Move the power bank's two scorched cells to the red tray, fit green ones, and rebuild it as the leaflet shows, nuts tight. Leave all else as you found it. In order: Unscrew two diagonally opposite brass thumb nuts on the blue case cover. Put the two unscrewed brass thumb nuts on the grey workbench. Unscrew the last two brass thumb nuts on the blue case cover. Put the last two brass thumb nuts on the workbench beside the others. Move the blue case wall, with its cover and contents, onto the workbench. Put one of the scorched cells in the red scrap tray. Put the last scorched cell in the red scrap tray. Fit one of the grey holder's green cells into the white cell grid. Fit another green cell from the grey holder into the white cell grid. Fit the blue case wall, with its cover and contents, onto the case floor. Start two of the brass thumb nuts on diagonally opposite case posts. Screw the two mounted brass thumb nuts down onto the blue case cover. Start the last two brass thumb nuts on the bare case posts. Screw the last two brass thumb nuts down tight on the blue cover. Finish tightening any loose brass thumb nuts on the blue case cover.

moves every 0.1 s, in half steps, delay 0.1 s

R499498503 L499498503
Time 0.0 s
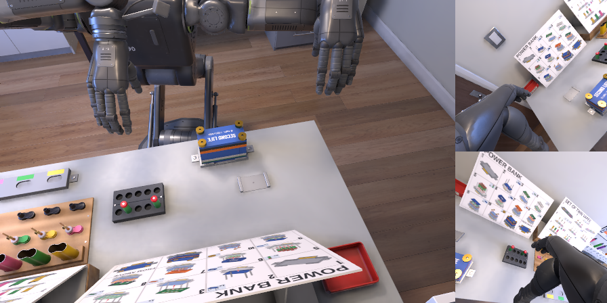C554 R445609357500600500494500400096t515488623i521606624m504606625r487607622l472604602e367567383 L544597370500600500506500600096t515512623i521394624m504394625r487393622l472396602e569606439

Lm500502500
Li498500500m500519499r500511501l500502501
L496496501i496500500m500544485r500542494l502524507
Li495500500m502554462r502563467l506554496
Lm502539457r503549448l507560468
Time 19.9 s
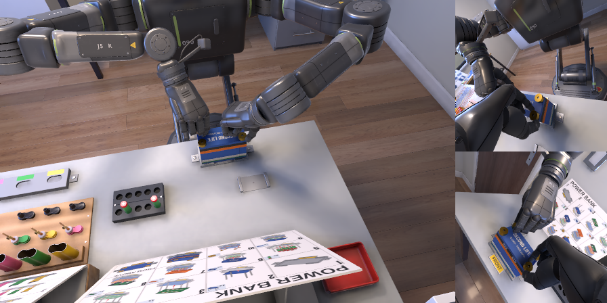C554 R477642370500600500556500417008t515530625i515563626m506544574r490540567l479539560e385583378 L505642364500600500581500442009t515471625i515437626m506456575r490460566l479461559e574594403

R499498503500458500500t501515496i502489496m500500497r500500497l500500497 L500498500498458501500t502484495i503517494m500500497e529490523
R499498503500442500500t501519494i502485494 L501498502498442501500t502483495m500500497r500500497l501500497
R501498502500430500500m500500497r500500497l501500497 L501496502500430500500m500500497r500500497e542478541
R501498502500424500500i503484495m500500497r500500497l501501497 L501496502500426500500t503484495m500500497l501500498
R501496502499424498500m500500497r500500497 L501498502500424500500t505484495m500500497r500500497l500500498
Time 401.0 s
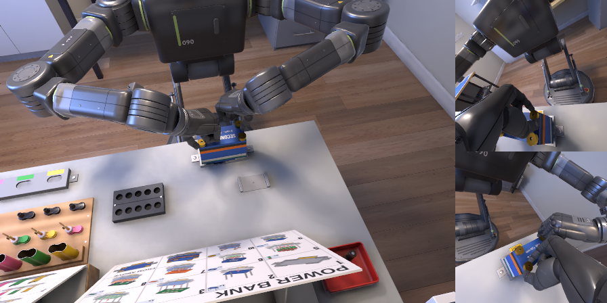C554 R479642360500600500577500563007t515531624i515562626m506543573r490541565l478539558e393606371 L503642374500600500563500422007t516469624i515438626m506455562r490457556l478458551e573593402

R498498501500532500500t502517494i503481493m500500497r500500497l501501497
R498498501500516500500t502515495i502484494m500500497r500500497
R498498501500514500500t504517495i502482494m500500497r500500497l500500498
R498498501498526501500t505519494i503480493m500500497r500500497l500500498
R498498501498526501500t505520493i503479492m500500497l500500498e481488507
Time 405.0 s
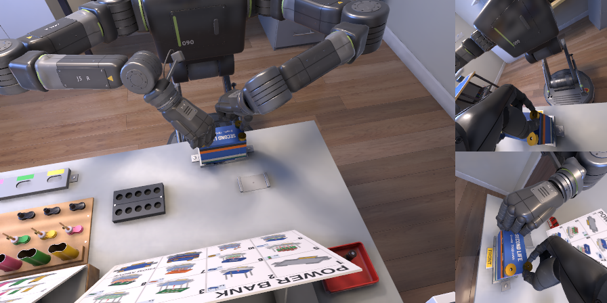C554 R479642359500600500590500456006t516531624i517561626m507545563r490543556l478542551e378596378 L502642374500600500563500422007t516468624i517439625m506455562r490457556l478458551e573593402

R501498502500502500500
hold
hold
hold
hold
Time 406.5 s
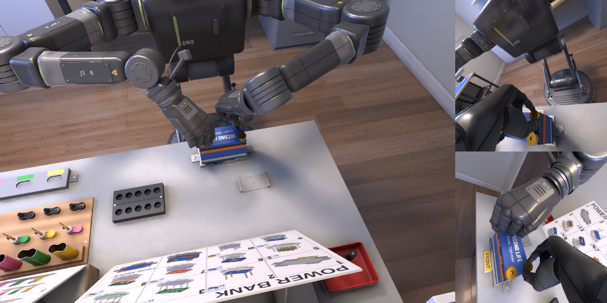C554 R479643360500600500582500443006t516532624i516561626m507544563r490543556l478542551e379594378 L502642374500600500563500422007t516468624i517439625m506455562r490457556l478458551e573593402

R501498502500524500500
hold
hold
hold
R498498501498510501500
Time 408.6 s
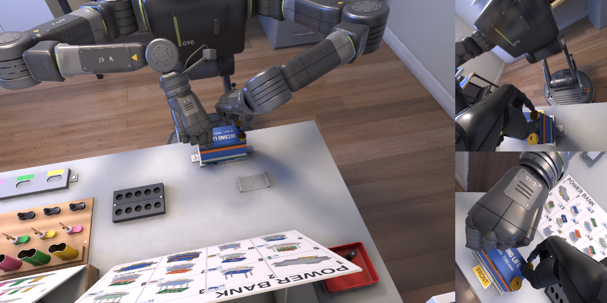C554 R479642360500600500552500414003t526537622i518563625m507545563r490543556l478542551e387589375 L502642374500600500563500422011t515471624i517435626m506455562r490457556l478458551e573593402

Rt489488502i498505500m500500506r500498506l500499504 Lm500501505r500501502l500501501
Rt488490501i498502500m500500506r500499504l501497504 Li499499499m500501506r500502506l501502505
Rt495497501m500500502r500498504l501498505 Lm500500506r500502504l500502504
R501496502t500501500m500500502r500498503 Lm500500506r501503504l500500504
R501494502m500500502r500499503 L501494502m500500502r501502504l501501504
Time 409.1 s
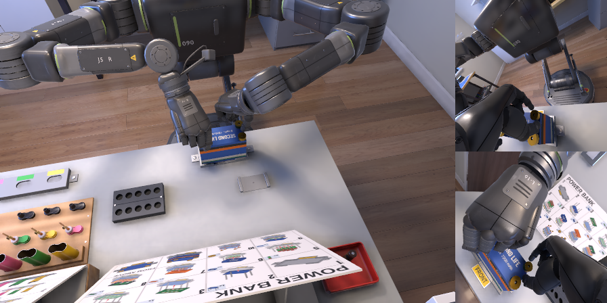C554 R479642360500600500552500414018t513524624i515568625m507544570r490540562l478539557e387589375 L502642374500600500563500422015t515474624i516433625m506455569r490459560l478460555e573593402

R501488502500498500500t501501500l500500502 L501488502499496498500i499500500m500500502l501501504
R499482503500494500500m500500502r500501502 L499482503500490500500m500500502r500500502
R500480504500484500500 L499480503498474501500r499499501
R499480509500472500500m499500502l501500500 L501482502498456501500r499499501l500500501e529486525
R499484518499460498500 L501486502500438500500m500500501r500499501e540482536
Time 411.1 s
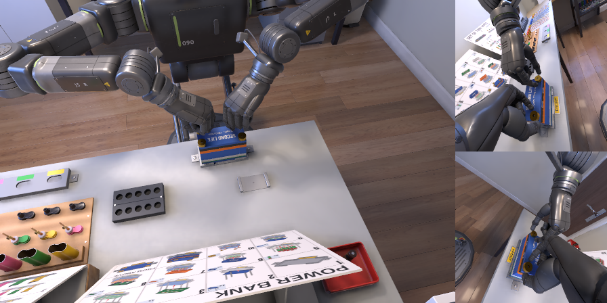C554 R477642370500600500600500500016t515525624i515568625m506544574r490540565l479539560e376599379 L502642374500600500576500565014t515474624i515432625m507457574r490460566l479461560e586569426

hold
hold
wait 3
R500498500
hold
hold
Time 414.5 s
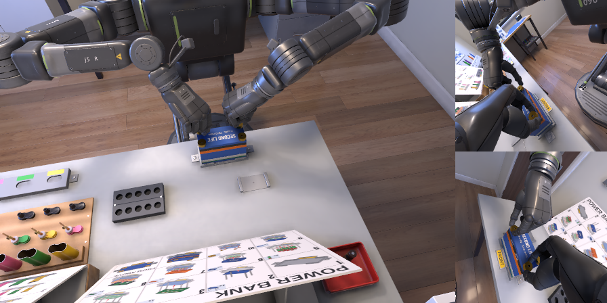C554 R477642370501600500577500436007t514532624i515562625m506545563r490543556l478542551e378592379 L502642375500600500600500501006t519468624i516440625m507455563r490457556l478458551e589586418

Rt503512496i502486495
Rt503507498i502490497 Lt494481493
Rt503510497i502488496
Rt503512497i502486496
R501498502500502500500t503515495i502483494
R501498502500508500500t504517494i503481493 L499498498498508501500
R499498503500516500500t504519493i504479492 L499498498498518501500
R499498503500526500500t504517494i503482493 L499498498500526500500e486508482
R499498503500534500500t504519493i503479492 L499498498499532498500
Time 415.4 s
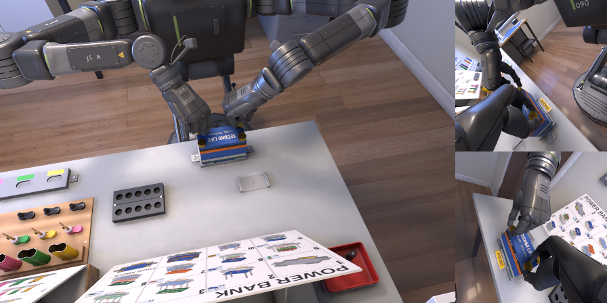C554 R477642370500600500573500432006t514532624i516562625m506545563r490543556l478542551e380592378 L502642375500600500600500495005t519468624i517440625m507455563r490457556l478458551e588588417

R499498503500530500500 L499498498499532498500
R499498503501522502500 L499498496498524501500
R499500503501512502500t505517494i504479492 L498498494498512501500
R500500504 Lt494482493i501515493
hold
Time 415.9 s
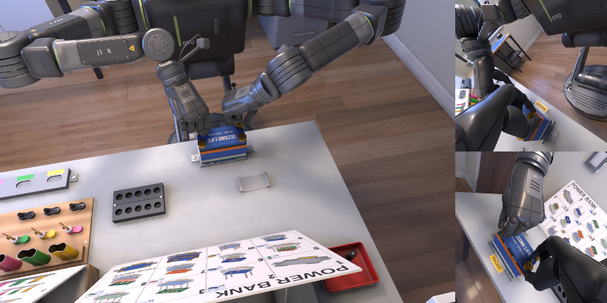C554 R477642370500600500557500418006t514533623i515563625m506545563r490543556l478542551e384590376 L503642375500600500596500473002t518466623i518443624m507455563r490457556l478458551e585590413

R500500504500500500500
hold
hold
R498500505500506500500e506492500
R498500505500516500500t507517494e516490496
R500500504502526499500
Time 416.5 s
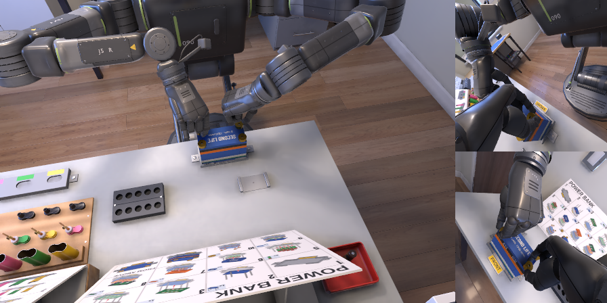C554 R477642369500600499553499415005t514534623i516563626m506545563r490543556l478542551e385589376 L503642375500600500596500473001t519465623i517444624m507455563r490457556l478458551e585590413

R500502504502532499500
R498500505500530500500
R500500504501522502500
R500500504501512502500 L495498493
Lt493484494
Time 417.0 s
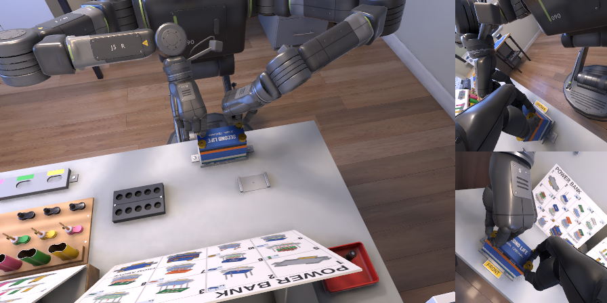C554 R477642369500600500532500405005t514534623i517563626m506545563r490543556l478542551e391587374 L503642375500600500596500473000t519465623i517444623m507455563r490457556l478458551e585590413

hold
hold
R498502505500508500500
R498502505502516499500e518492497
R498500505502526499500
R498500505500532500500t508517495
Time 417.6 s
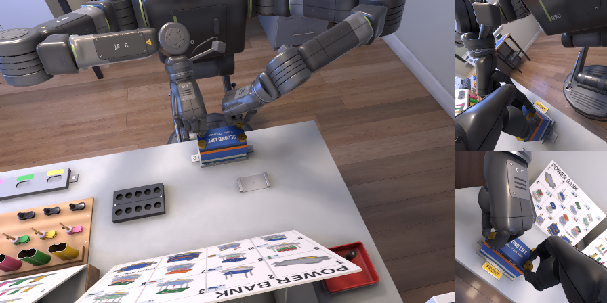C554 R477642369500600499526499403005t514534623i517563626m506545563r490543556l478542551e394586373 L503642375500600500596500473000t519465623i518444623m507455563r490457556l478458551e585590413

R500502504501530502500
R500500504501524502500
Lt492483494i501513495
hold
hold
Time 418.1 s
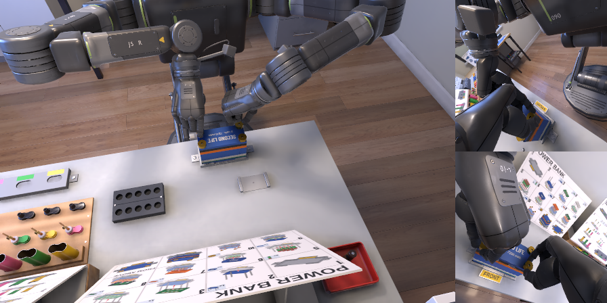C554 R477642370500600499504499400005t515534624i517563626m506545563r490543556l478542551e401584372 L503642375500600500596500473000t518465623i517444623m507455563r490457556l478458551e585590413

L495498493498500501500i503515494
hold
hold
R498502505502508499500 Lt492483493i501513495
R498502505502518499500
R498502505502528499500e529490497
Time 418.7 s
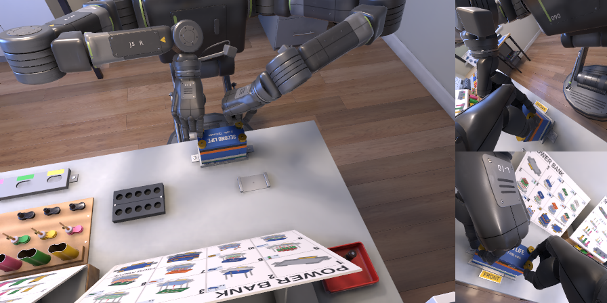C554 R477642370500600500500500400005t515534624i517564626m506545563r490543556l478542551e401584372 L503642376500600500596500473000t518464623i518445624m507455563r490457556l478458551e585590413

R498502505500532500500e534480499
R498500505500530500500t508516494e534472504
R497500503500524500500
Re516486502
R497502503503504501500 L495500493
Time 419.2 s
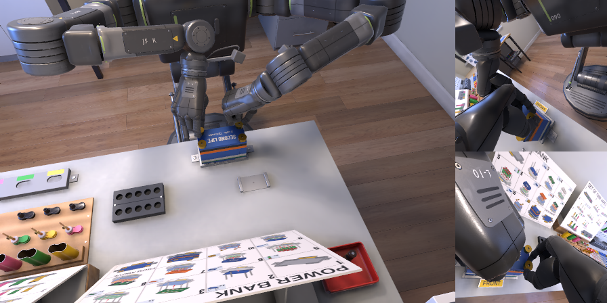C554 R477642370500600499477499403005t515534624i517564626m506545563r490543556l478542551e408580372 L503642376500600500596500473000t518464623i518444624m507455563r490457556l478458551e585590413

hold
hold
Rt506512496i501483494 Lt494488495i501510496
Rt502504499i500494499e503492503 Lt498496499i500503499
R497500503t500499500i500501500 Lt500501500i500499500
Rt500499500i500501500 Lt499501500i500499500
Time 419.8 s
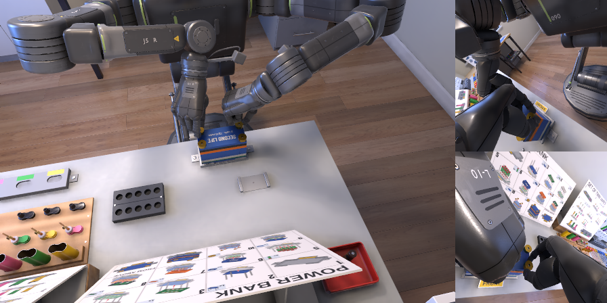C554 R477642370500600500477500403006t515534624i517564626m506545563r490543556l478542551e409578372 L503642375500600500596500473000t519465623i518444624m507455563r490457556l478458551e585590413

R497500503t500498500i500501500e501494502 Lt498501500i500499500
Rt500497500i500501500 Lt498502500i500498500
Rt500496500i500503500 Lt496506500i499495500m500500502r500501501l500501501
Lt494507500i498492500m500501506r500501502
Lt494507500i498492500r500502506l501502505
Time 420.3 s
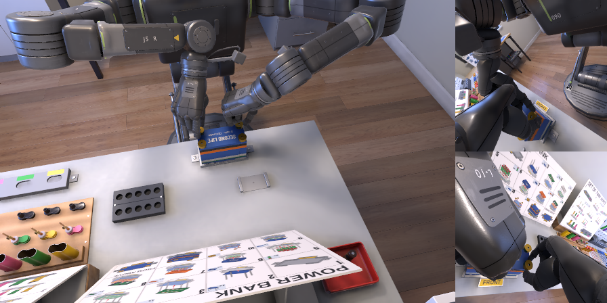C554 R477642370500600500477500403011t515530624i517568626m506545563r490543556l478542551e409577373 L503642375500600500596500473007t520469624i518439625m507455563r490457556l478459551e585590413

Rt501499500i500500499m500499502r500499501l500499501 Lt497503500i497494500m499500506r500501504l501501504
Li499499501m499500506r500502504
Ri500499500m500500501e503494503 Lt500499501m500500502r500502503l500500502
R501494502t500499500m500500501r500500502l500500501e500482506 Lm500500502r500501503
R500488500499496498500i499499500m500499505r500498503l500500503 Lm500500502l500500502
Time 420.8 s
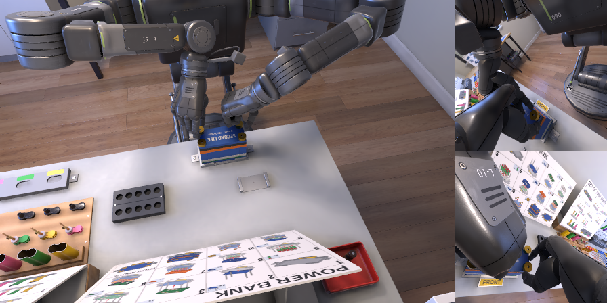C554 R477642370500600500476500403014t516528624i517569625m506545565r490542557l478541552e409577373 L503642374500600500596500473016t515475624i515431626m506457572r490461562l478460556e585590413

R498482501500486500500t500498501m500499507r500499506l501499503 Lr500500502
R498482501500464500500m500500506r500500504 Lr500499502l500500502
R499484503500442500500i499500500m500500502r500500502l501498503
R497490503500420500500m500500502r500500502
R496494501500404500500m500500502l500499503 Ll501500501
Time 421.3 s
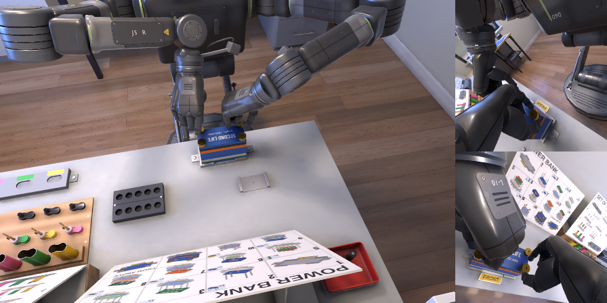C554 R477639370500600500501500400015t515526625i516568625m506544572r490541562l479539556e402575375 L503642374500600500596500473015t515474625i515432626m506457574r490460566l478460559e585590413

R496496501501396497500r499500502
R498498501501394497500m500500502r499500502
R498498501499400498500l500501501
R501498502499408498500r500499501
R501498502501412497500
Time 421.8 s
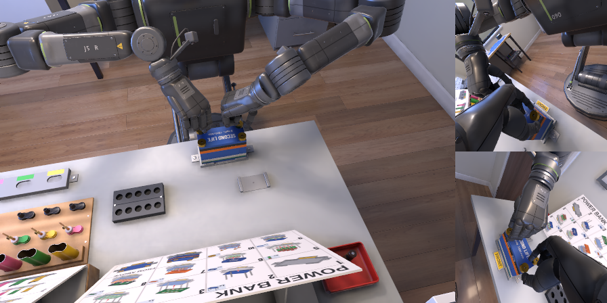C554 R477638370499600500579501438015t515526625i515568626m506543574r490541565l478539559e379587380 L502642374500600500596500473015t515474625i515432626m506457574r490460566l479460560e585590413

R500498500502412499500
R500498500500414500500e510562483
R501502502499422498500
R501508502501434497500
R501510502500456500500
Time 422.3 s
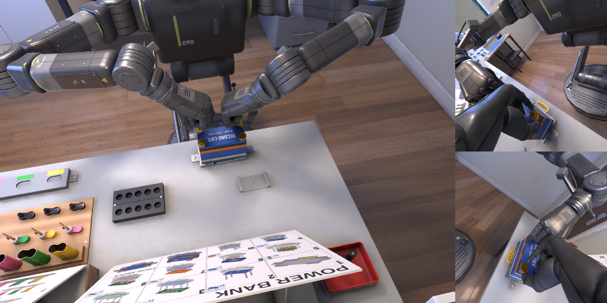C554 R477638370500600500599500511015t515526625i515568626m507543574r490540566l478539559e378600378 L502642374500600500596500473015t515474625i515432626m506457574r490460566l479460560e585590413

R501514502500474500500
R499514503500486500500
R499512503
R499506503
hold
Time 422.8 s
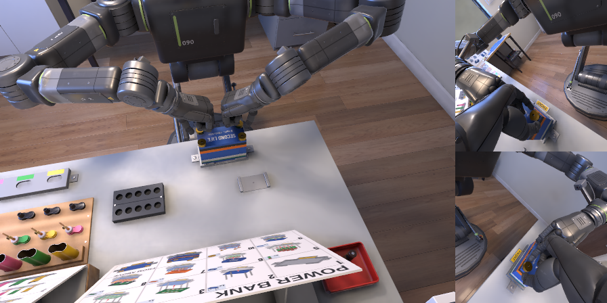C554 R477642370500600500594500534015t515526625i515568626m507543574r490540566l478539559e381604376 L502642374500600500596500473015t515474625i515432626m506457574r490460566l479460560e585590413

hold
R501498502498502501500t500502500i500498500 Lt501497500i500502500
R500498500498504501500t500506500i500494500 Lt500494500i500506500
R500498500500506500500 Lt500494500
R501498502500508500500t499506500i500494500 Lt500494500i500506500
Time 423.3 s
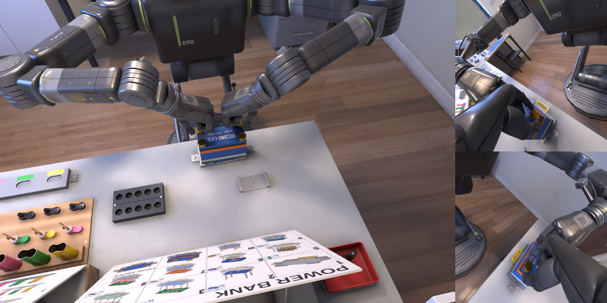C554 R477642370500600500594500533012t516528625i515566626m507543574r490540566l478539559e381604376 L502642374500600500596500473011t515471625i515434626m506457574r490460566l479460560e585590413

R501498502500510500500t499502499i500497499 Lt500500499i500506500
R499498503500516500500t501509497i502490497m500500499r500500499l501500499 Lt500491497i501509497m500500499r500500499l500500499
R498498501500528500500t502518494i503483494m500500497r500500497l501500497 Lt502482494i503515494m500500497r500500497l500500497
R498498501500536500500t503522492i504478492 Lt502476492i504521491
R499498503499526498500m500500497r500500497l501500497e490484508 Lm500500497r500500497l501500497
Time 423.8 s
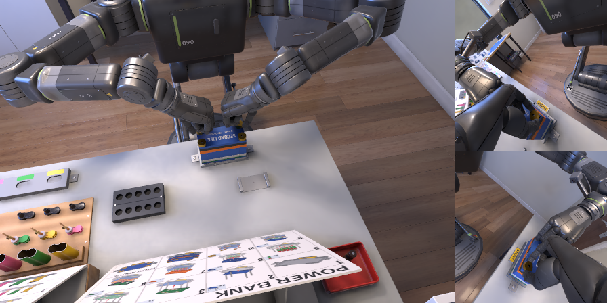C554 R477642370500600500598500519006t515532624i516563626m507544573r490540565l479539558e379603377 L502643374500600500596500473007t515469624i515439625m506456573r490460565l479460558e585590413

R501496502499514498500m500500497r500500497 Lm500500497r500500497
R501496502500518500500m500500497l501501498 Lm500500497r500500497l500499498
R501498502500526500500m500500497r500500497l500500498 Lm500500497r500500497l500500498
R501496502498522501500
Rt505521493m500500497r500501497l500500498 Lm500500497r500499497l500499498
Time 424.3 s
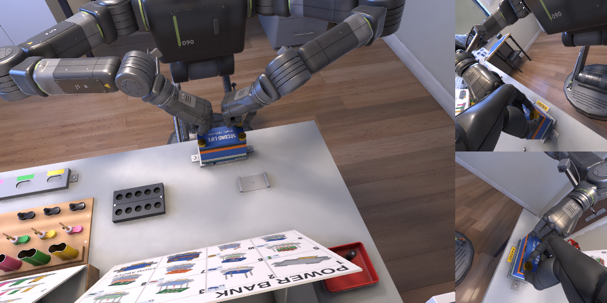C554 R477643370500600500600500497005t514532624i517562625m507544568r490540560l479540554e376600379 L502643374500600500596500473006t516469624i516439625m506456568r490460560l479460554e585590413

hold
Rt507521492m500500497l500501498 Lm500500497l500499498
R499498503 Lr499499498
Rm500501498r500501499l500501499
Lm500499498r500499499l500499499
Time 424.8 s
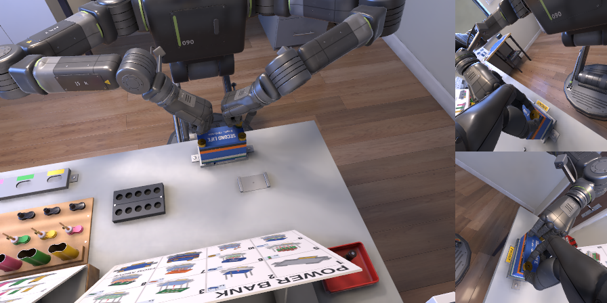C554 R477642370500600500600500493005t514532624i518562625m507544564r490541557l478540552e376600379 L502643374500600500596500473006t516469624i516439625m507456564r490459557l478459552e585590413

L500496504
Rt507521492r500501499l500501500
hold
hold
R499496503500508500500
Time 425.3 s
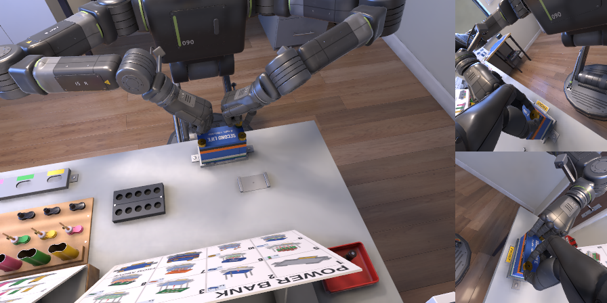C554 R477643370500600500600500493006t515532624i518562625m507545563r490542556l478542551e376600379 L502642375500600500596500473007t516469624i516439625m507455562r490458556l478458551e585590413

R499496503500516500500
R501498502500526500500
R501498502500534500500t507521493i501480492r499501500
R499496503500530500500
R501498502500522500500
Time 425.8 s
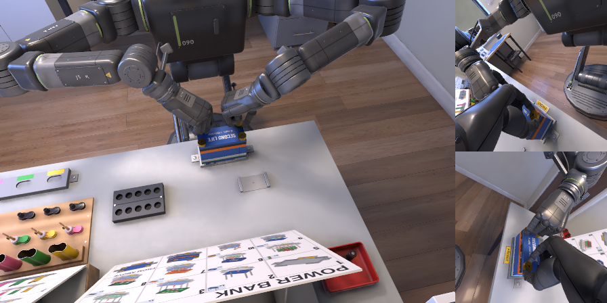C554 R477642370500600500596500473006t516532624i515561625m507545563r490543556l478542551e375598380 L502642375500600500596500473007t516469624i516439625m507455562r490458556l478458551e585590413

R501498502500512500500
Rt507522492i503482493
R499498503498502501500
hold
hold
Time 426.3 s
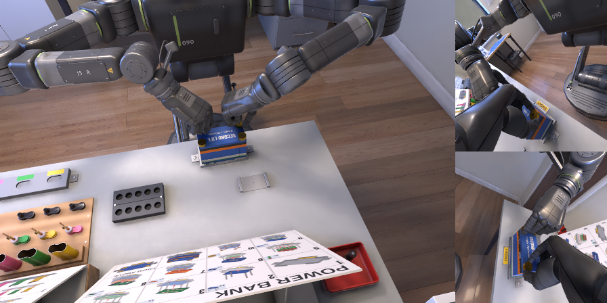C554 R477642370500600500594500466006t515532624i515562625m507545563r489543556l478542551e375597380 L502642375500600500596500473007t516469624i516439625m507455562r490458556l478458551e585590413

R501498502500508500500
R501498502500518500500e502488499
R499498503500528500500
R499498503500534500500
R501498502500530500500
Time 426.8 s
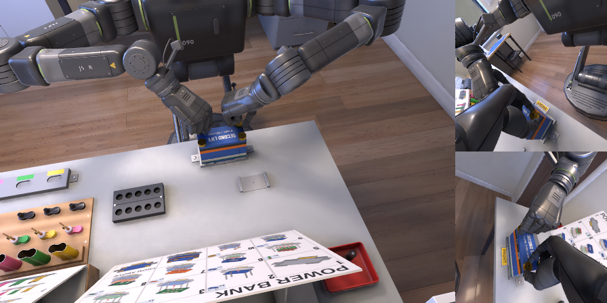C554 R477642370500600500588500453006t514532624i515562625m507545563r489543556l478542551e376595379 L502642375500600500596500473007t516469624i516439625m507455562r490458556l478458551e585590413

R500496500500522500500
R498496501500514500500t511522492
hold
hold
R505498507
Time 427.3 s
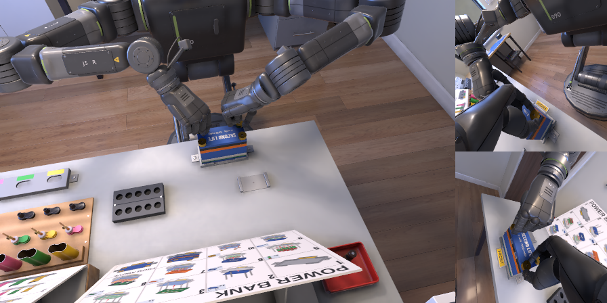C554 R476642369500600500581500441005t516533624i516561625m507545563r489543556l478542551e377594379 L503642375500600500596500473007t516469625i516439625m507455562r490458556l478458551e585590413

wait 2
Rt505516495i502487496 Lt500483495i502515495r500499500
Rt502505499i501496499 Lt500494499i500505499
R503496507500498500500t500499500i500501500 Lt500501500i500499500r500501500
Rt501499500i500501500 Lt500501500i500499500r500501500
Rt501499500i500501500 Lt500501500i500498500
R501498504t501498500i500501500 Lt500501500i500498500
Rt501494500i500504500m500500502r500499501l500499501 Lt500505500i500495500m500500502r500500501l500501501
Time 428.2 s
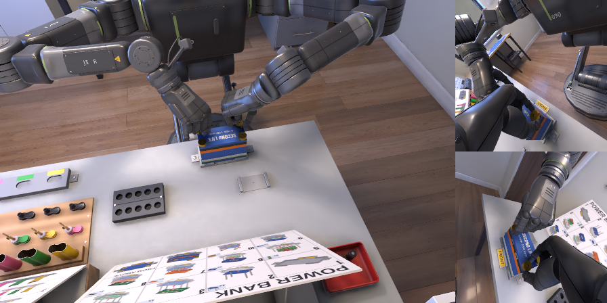C554 R477642370500600500581500441009t515530624i515564625m507545563r489543556l478542551e378594379 L502642375500600500596500473011t516472625i516437626m507455562r490458556l478458551e585589413

Rt500488500i500511500m500499505r500498504l500500503 Lt500511499i500490500m500501506r500502503
Rt499491500m500499504r500499503l500499504 Lt499508499m500501508r500501506l501502505
Ri500505500m500499507r500499506l501497504 Li499495500m500501507r500501504l500501503
Rt500499500m500500506l501498504 Lt499500500m500500505r500500503l501501505
Rr500499505l501500502 Lm500500504r500500502l500501504
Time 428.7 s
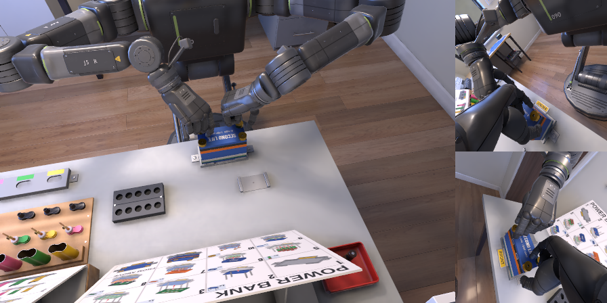C554 R477642370500600500581500441024t515519624i515575625m507543569r490541561l478540555e378594379 L502642375500600500596500473024t515481624i516427626m507456570r491460561l478460555e585590413

Rm500500502r500500502l501500502 Ll501501504
Rt500501500r500500502 L499496503r500500502l500500502
R501494502l500500502 L501492502r500500502l500500501
R501478502l500500501 L501472502
R496458501 L505450502500494500500r499500502
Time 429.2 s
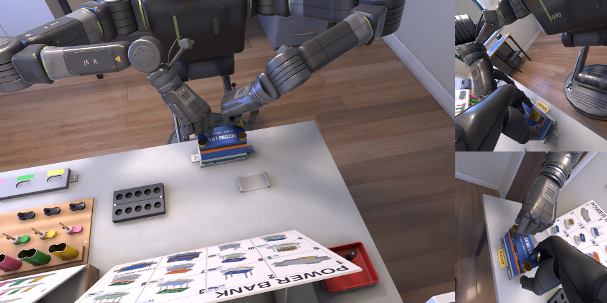C554 R477642370500600500581500441024t516520624i515574625m507543574r490540566l479539559e378594379 L502642375500600500596500473024t515480624i515427626m507457574r491460564l479461559e585589413

R480444499 L526440507500468500500e527466541
R462440496m500500501e464476528 L549440510500440500500e550458575
R442444491 L564446515500422500500e558464597
R430450487500498500500 L569454515500416500500e554470603
R421454486 L571458515500412500500e543474601
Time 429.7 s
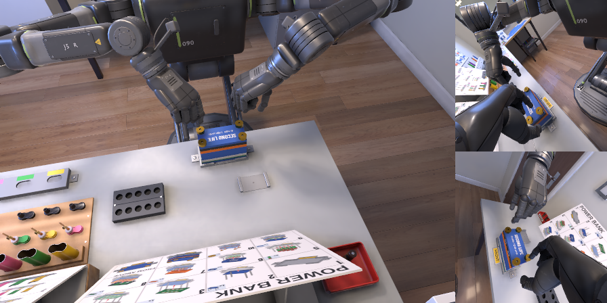C554 R470629369500600500581500441024t516520624i515574625m507543574r490540566l478539559e371589384 L511628376500600500600500509024t515480624i515426626m507457574r490460566l478461559e593581427

R421456486 L568460514500414500500e534480596
R431462489 L561464512500420500500e525484583
R444468490500498500500 L554468511500432500500e515488563
R460476492 L540476508502452499500e507490540
R475486497 L524486506502470499500
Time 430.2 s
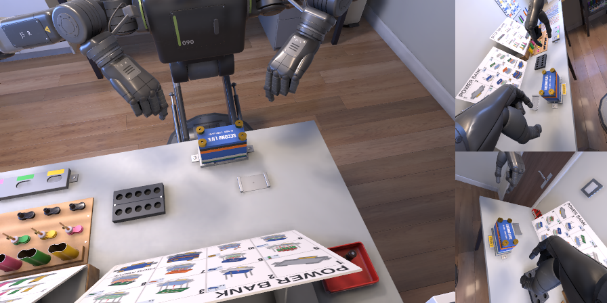C554 R451619365501600500582499443024t516520624i515574625m507543574r490540566l478539559e357591397 L528619379500600499568501573024t515480624i515426626m507457574r490460566l478461559e602577450

R487492499 L512492502
L503496501500496500500
hold
hold
hold
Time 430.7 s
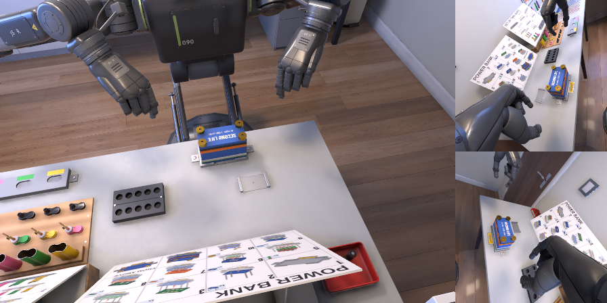C554 R448617364500600500582500443024t516520624i515574625m507543574r490540566l478539559e355591399 L532617380500600500557500582024t515480624i515426626m507457574r490460566l478461559e602576453

hold
hold
hold
hold
hold
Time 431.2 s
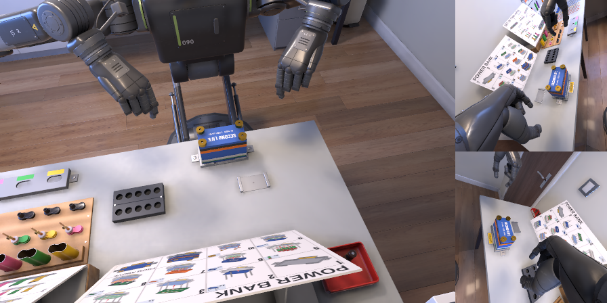C554 R448617364500600500582500443024t516520624i515574625m507543574r490540566l478539559e355591399 L532617380500600500557500582024t515480624i515426626m507457574r490460566l478461559e602576453

done
